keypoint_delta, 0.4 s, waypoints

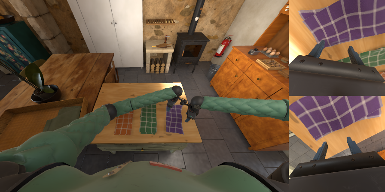R 346 735 381, -1 100 1, 35 0 94, 62. L 234 746 487, 1 100 -1, -64 1 -77, 76. Base. Head 0 50. Camera 1608, 0 77 64, 100 0 0

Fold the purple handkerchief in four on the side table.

R498506518506500497487499503 L481502475527499491475499507 B499500500
